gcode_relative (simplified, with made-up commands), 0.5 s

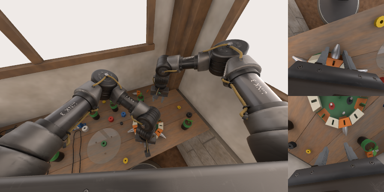R 544 -123 971, 0 0 -100, 20 98 0, 50. L 291 -21 873, 0 0 -100, 19 98 0, 43. Base. Head -3 50. Camera 127 -4 1522, 64 -3 -77, -5 -100 0

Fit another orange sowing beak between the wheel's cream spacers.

T2 G91 G1 X0.2 Y-0.1 Z19.0 A0.0 B0.0 C0.0 S50.2
